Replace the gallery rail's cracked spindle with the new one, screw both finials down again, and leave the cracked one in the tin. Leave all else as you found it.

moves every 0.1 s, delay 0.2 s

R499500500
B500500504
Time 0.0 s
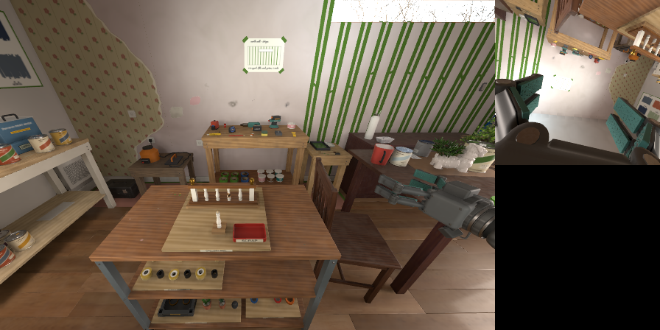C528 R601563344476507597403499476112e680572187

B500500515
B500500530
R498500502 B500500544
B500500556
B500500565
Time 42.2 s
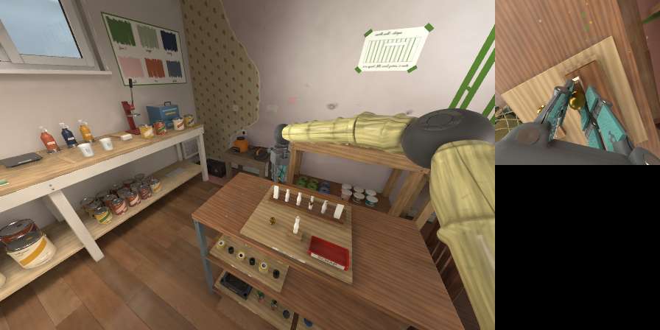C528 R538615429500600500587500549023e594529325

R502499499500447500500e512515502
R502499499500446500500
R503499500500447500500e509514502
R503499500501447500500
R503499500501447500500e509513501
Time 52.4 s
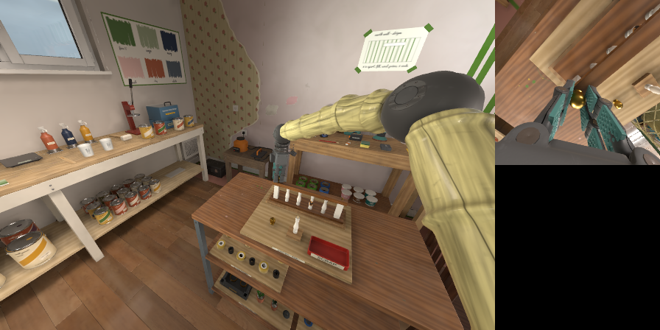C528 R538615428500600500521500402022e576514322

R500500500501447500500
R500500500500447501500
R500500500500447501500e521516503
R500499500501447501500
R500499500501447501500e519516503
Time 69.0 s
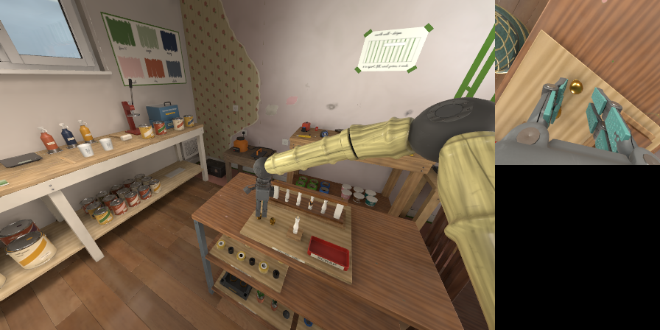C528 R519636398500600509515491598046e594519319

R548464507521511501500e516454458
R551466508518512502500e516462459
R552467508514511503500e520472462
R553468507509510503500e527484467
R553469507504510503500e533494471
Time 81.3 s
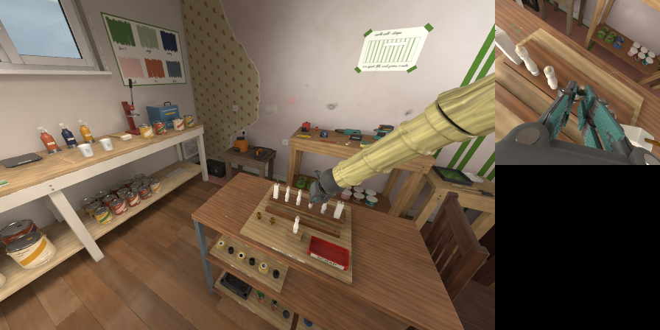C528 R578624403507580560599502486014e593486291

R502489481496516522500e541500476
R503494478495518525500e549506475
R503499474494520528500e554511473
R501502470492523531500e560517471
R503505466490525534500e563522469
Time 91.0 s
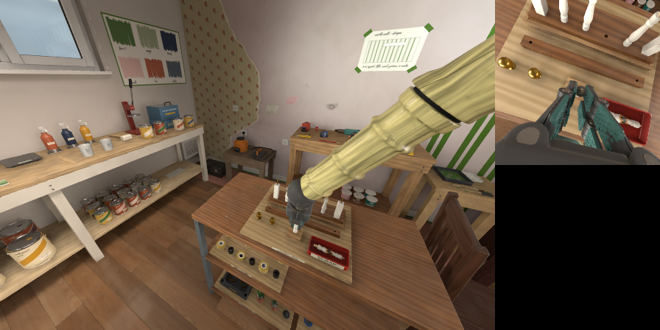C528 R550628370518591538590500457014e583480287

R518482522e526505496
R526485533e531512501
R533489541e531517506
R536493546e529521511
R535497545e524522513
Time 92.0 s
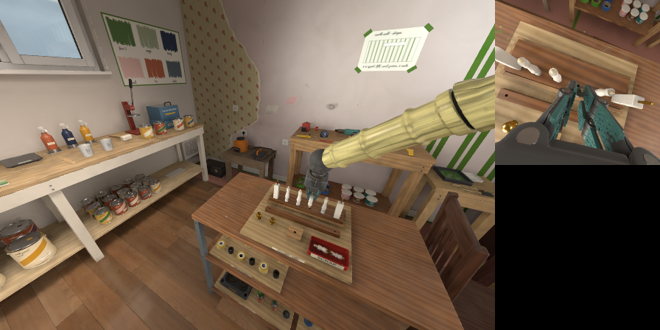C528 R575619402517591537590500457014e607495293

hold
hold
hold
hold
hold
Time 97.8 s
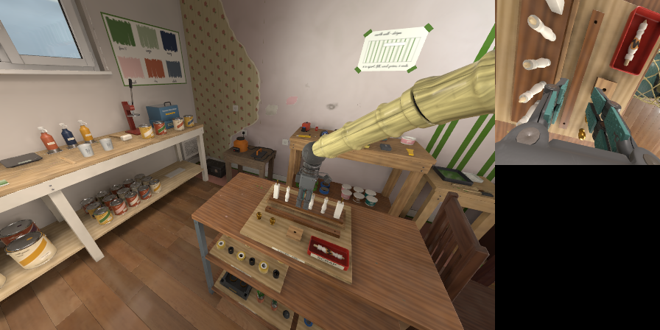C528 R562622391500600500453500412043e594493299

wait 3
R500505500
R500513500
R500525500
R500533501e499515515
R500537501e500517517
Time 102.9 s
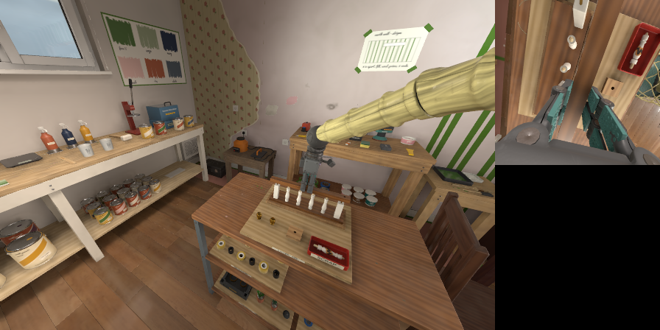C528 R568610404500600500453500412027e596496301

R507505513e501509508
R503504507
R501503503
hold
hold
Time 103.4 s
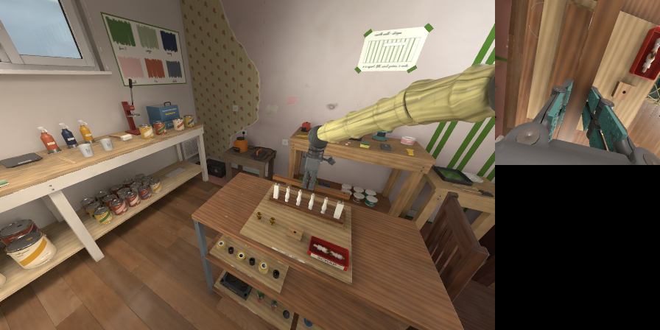C528 R572612411500600500453500412027e597501305

R500499500
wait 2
R500501500
R500502500
R499504500
R499505500
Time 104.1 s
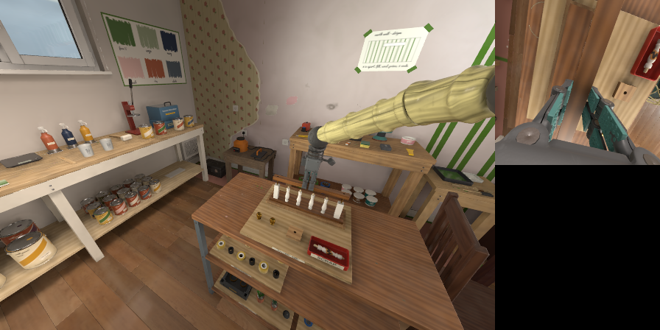C528 R572613411500600500453500412027e597502305

R500505500
R500506500
R500507500
R500507500
R500507500
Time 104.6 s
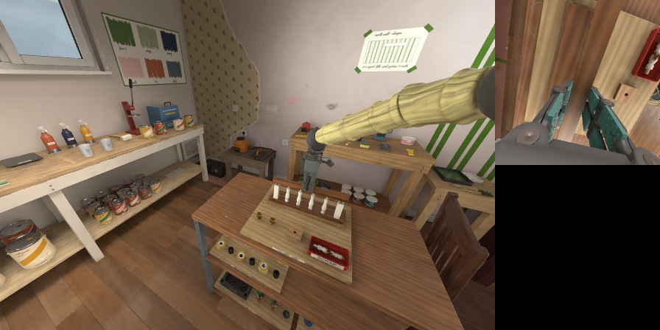C528 R572615411502600499453500412028e595502307

R500509500
R500509500
R500500500500500500500
R500500500500500501500
hold
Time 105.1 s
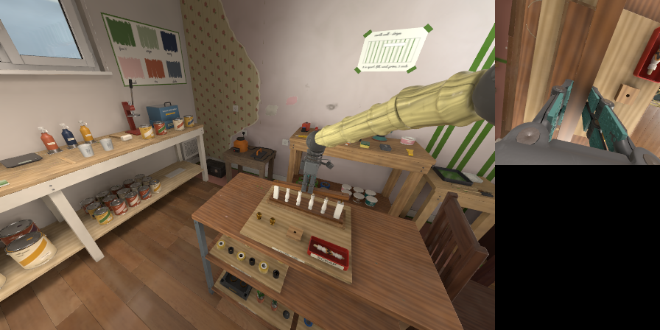C528 R572617411502600499453500412027e595503307

hold
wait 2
R499499499501501501500
R499498499
R499498499
hold
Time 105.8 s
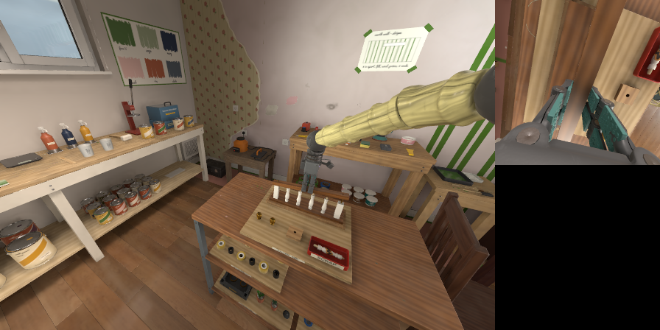C528 R572617411501600500452500412027e595502306

hold
hold
R500501500
R500503500
R500505500
R499505500
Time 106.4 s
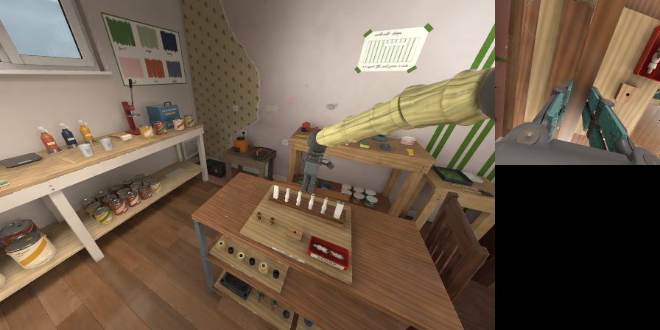C528 R572617411500600500452500412027e596502307

R499506500
R499506500
R500506500
R500505500
R500504500
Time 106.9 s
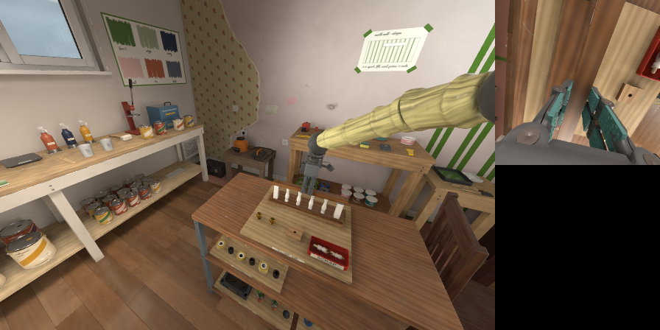C528 R572620411499600501452500412028e597503307

R499503500
hold
hold
R500500500500500500500
hold
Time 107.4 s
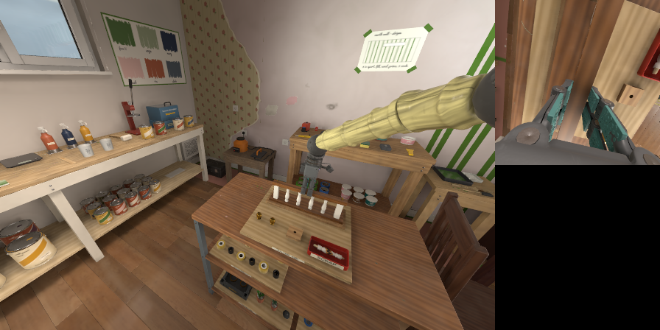C528 R572621411499600501452500412027e596504308

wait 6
R500499500500500500516
R500500500
R500501500
R499501500500500499500
hold
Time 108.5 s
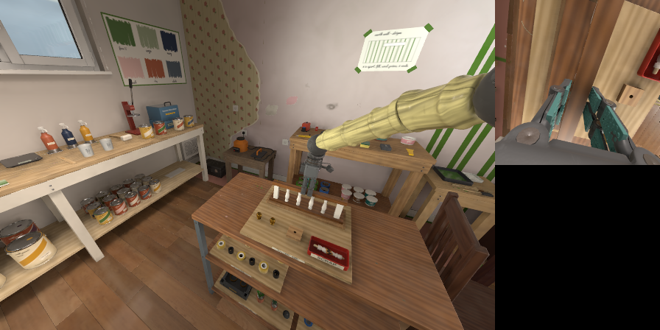C528 R572621411499600500452500412044e596504308

hold
hold
R501499500
R500495500
R499490499500499500500
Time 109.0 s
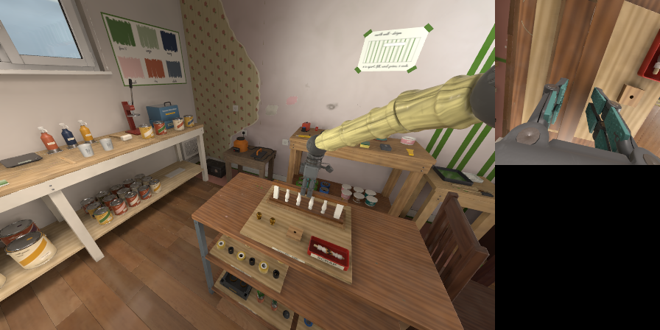C528 R572621411500600500452501412044e595504308

R495484498502494500500
R491480497504488501500
R483482495508479500500e511488484
R475489492512471499500e514488482
R469498490514465498500e513490483
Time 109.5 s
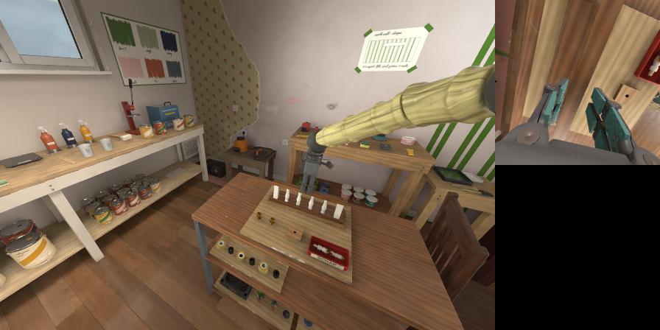C528 R569614410499600505464504407044e597499303

R466504489515462497503e510492486
R464509488516462495500e505493489
R464511488517462493500e498492493
R464511488515462490500e491492497
R464513488513463488500e485493501
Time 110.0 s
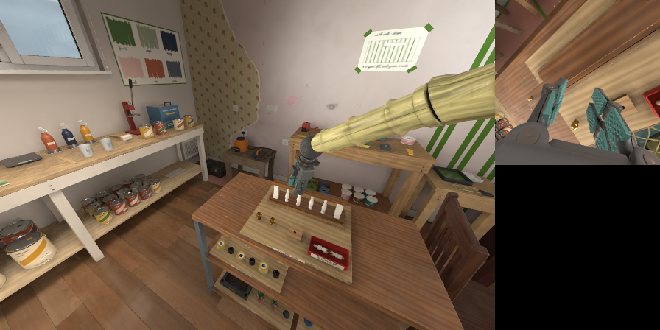C528 R552615404494595530530530410047e600494296

R464516488510463486500
R465516488507463485500
R464517488505463484500e481503512
R463519487504466484500e478504514
R464521487503473487500
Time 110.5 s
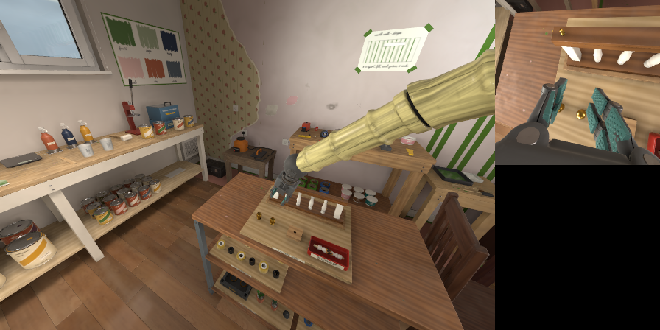C528 R533623398491590543587528460047e590492299

R466520488502481491500
R475516491501489495500
R485511494
R493506497500499500500
hold
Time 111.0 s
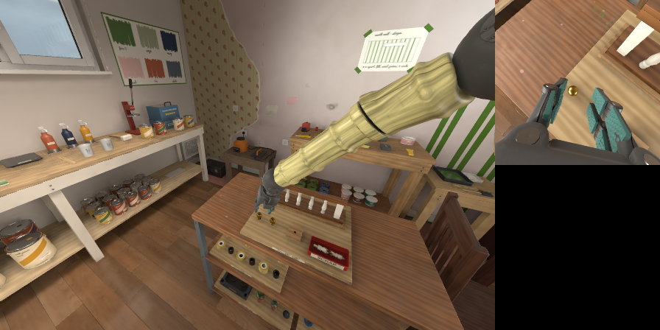C528 R516633392491590543599511497047e575493305

hold
hold
hold
hold
hold
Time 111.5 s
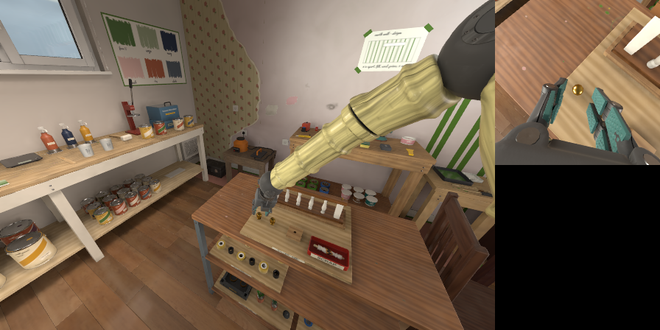C528 R515634392491590543599511497047e574493305

R500502502496500499500
R499504505490500498500
R500508509483500496500
R500512511477500495500e529552532
R498516510476500495500e515553533
R498519509480500496500
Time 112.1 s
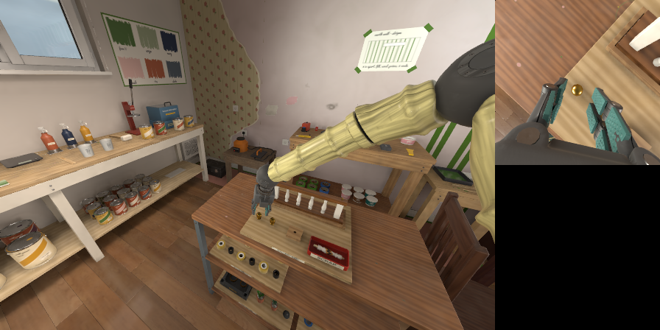C528 R514637395496598521600505495047e586509315

R499520505488499497500
R499518502495499499500
R500514500498500500500
R501509500
R500504500
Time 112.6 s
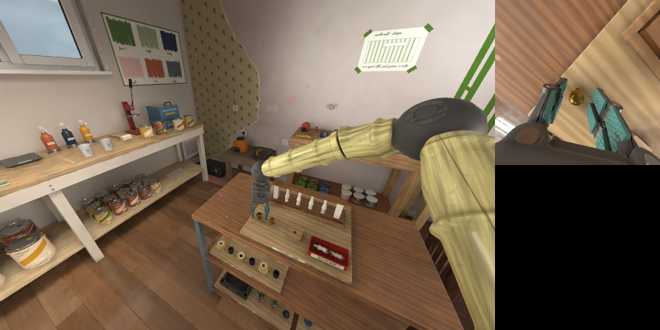C528 R514647397500600499600500495047e586524325

hold
hold
hold
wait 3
R500500500500500500470
hold
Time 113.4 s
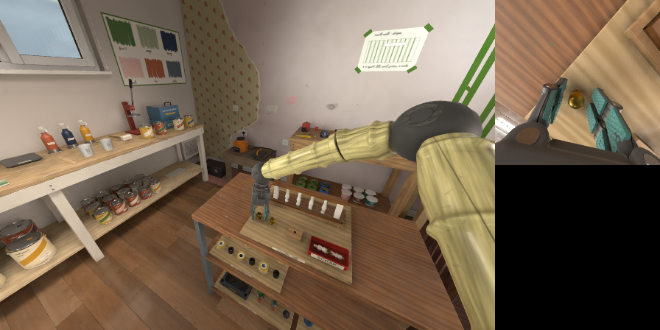C528 R514648397500600499600500495047e585524325

hold
hold
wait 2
R500497500
R500491500
R501483502501495500500e506495496
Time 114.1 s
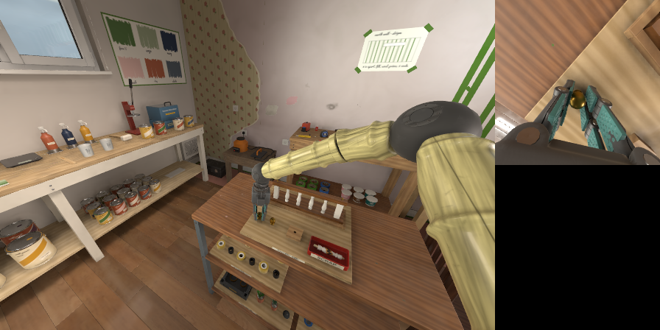C528 R514648397500600499600500495022e585524325

R503475504501488500500e511496495
R507471508500479500500e514500495
R510471513500469500500e517505497
R513472517500461500500e520510498
R514473519500457500500e519512499
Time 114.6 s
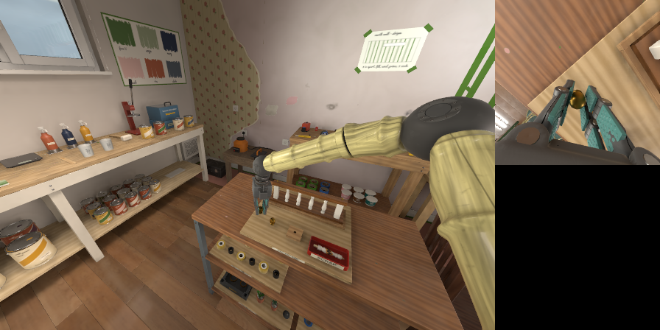C528 R516636400500600500598500519022e592523323

R515474519500456500500e517514500
R515475520501456500500e514513501
R516475520501456500500e512512501
R516475521501456500500e509511502
R516475521501456500500e507511502
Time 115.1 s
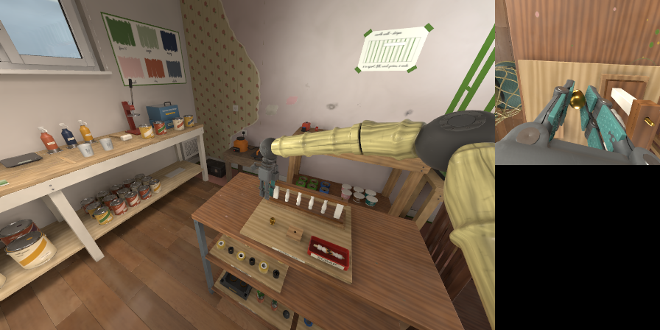C528 R524622410500600499555501584022e600530323

R516476521501456500500e505511503
R517476523501460499500e502511504
R518477524501467499500
R516483522501477500500
R513489517501487500500
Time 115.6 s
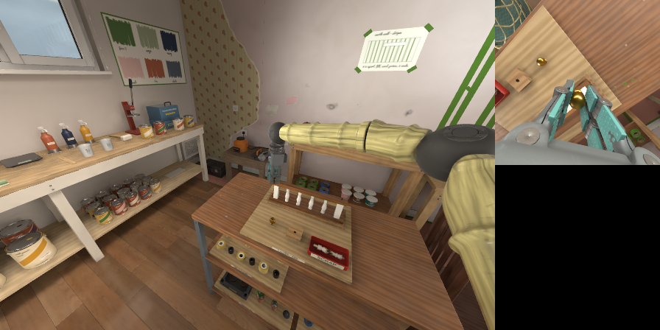C528 R533609422500600500480500598022e602536324

R508497510500494500500
R503504505
R501507502
R500505500
R500502499
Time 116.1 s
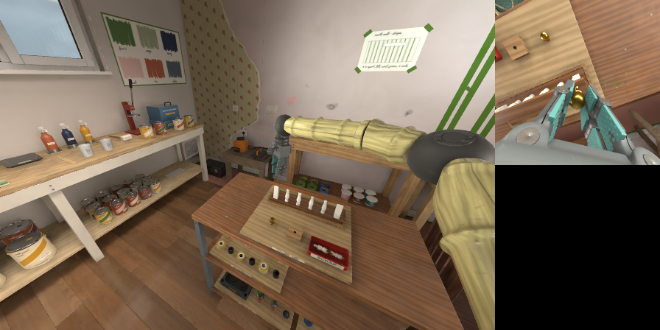C528 R538606429500600500463500593022e601538326

hold
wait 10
R499499500
hold
hold
hold
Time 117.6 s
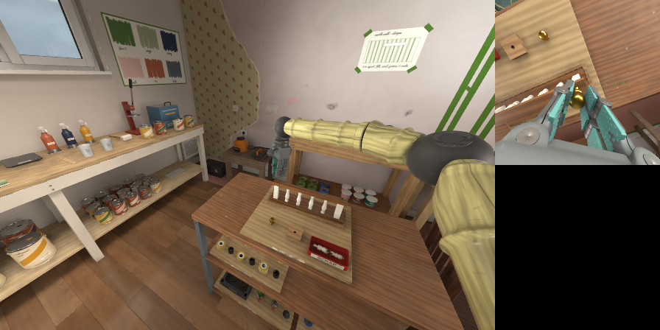C528 R538607429500600500463500593022e601538326

R500501499
R499503499
R499505499
R500506499
R500505499
R500505499
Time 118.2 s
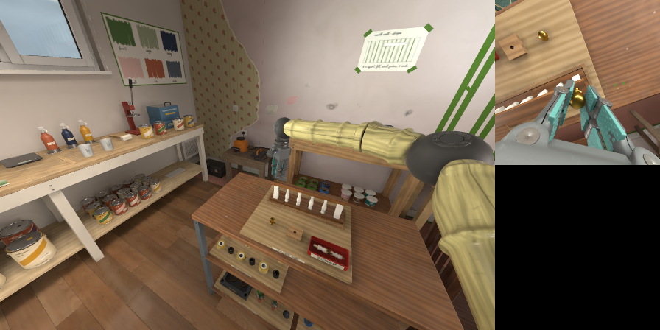C528 R538609428500600500463500593022e601539326

R500505500
R500505500
R499505500e501505501
R499505500e501505501
R500505500e501503501
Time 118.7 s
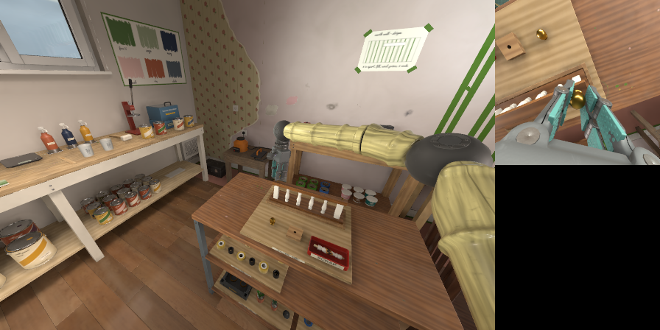C528 R538612428500600500463500593022e602540326

R500506500e501502501
R500507500e501503501
R500500500
hold
hold
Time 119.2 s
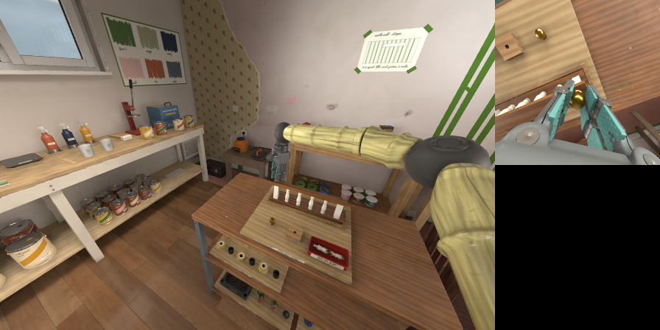C528 R538613429500600500463500593022e602541327

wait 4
R499500500
R499501500
R499502500
hold
R500502500500500500500
R500501500
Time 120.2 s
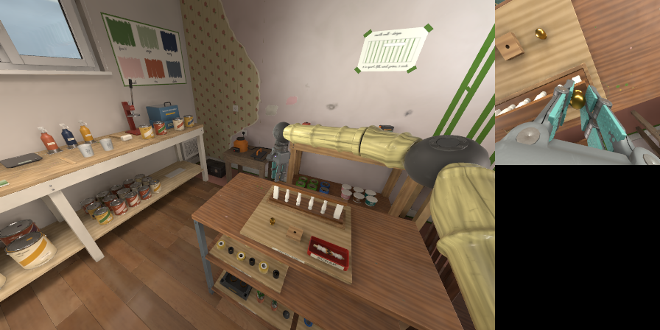C528 R538613428500600500463500593022e602541327

hold
R499500500
R499501500
hold
R500502500
hold
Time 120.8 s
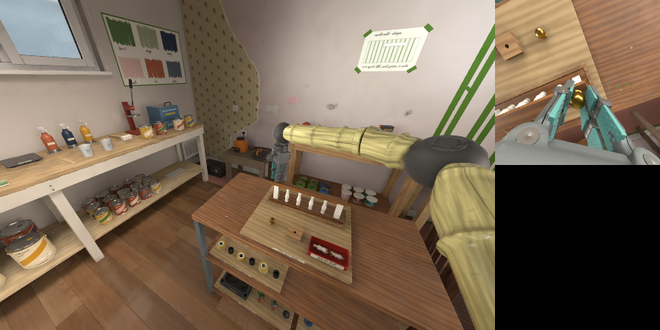C528 R538614428500600500463500593022e602541327

R500501499
R500501499
R500501500
R500501500
R500501500
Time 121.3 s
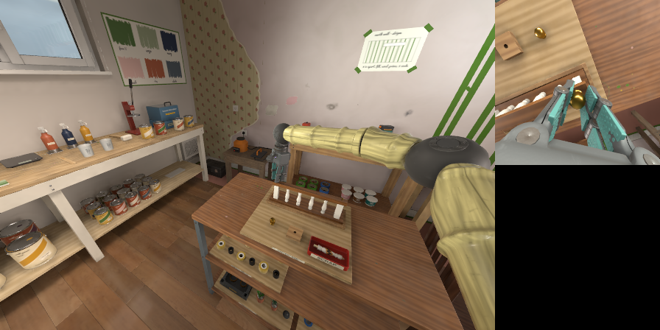C528 R538615428500600500463500593022e602541327

R500501500
R500502500
R500503500
hold
hold
R500502500
hold
hold
hold
R500500500
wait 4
R500500500500522500500
R500500500500543500500e495490499
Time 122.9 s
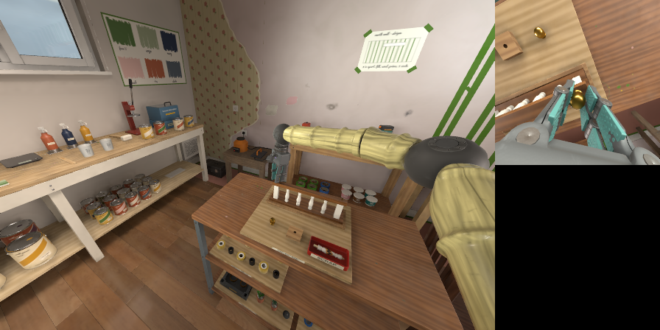C528 R538615428500600500463500593022e602541327

R500500500499551500500
R500500500499553500500e492488498
R499500500499553500500
R499500500499552500500e491488498
R499500500499552500500
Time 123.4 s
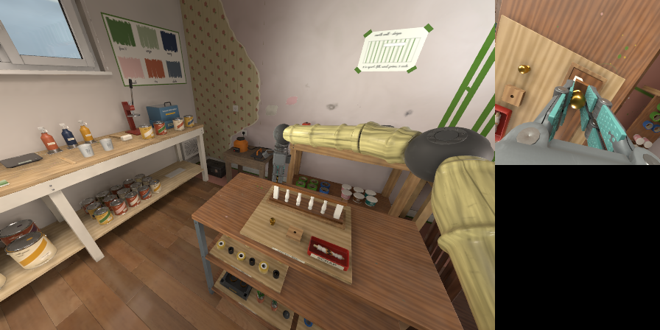C528 R538615429500600500551500586022e598535326

R500500500499552500500e490487498
R500500500499552500500
R500501500499553500500e488487498
R499501500499552500500
R499501500499552500500e486487497
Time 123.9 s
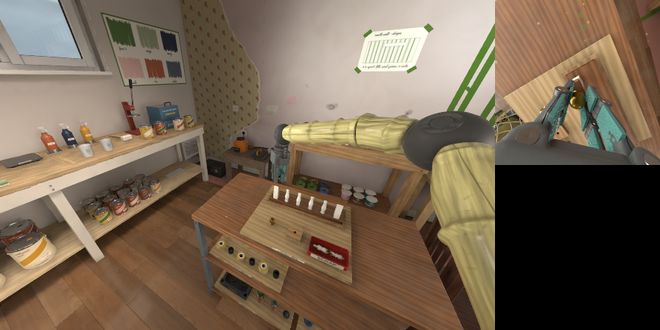C528 R538615429500600501600500507022e593527325

R499501500499552500500
R499501500499552500500e486488497
R499501500499553500500
R499501500499552500500
R499501500499552500500e480486496
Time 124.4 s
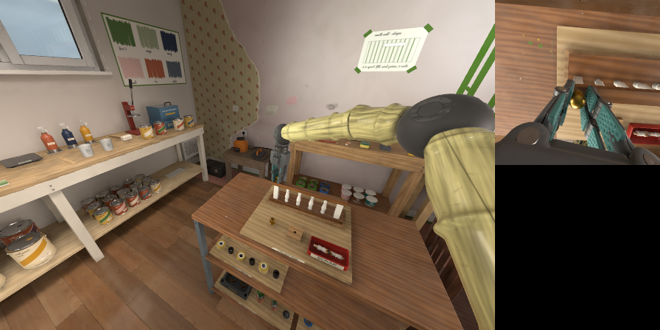C528 R538615429500600500561500421022e584520323

R499501500499549500500e483489497
R499501500500531500500
hold
hold
hold
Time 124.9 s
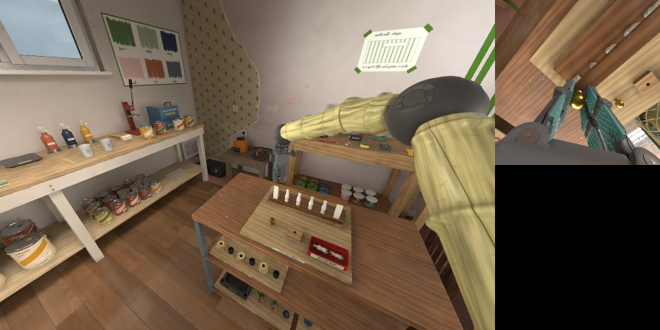C528 R539615429500600500499500400022e577515322

R500500500500500500500
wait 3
R499501500500499500513
R499501500500495500500
R499501500500478499500
R500500500500459500500
R501500500500450500500e521514503
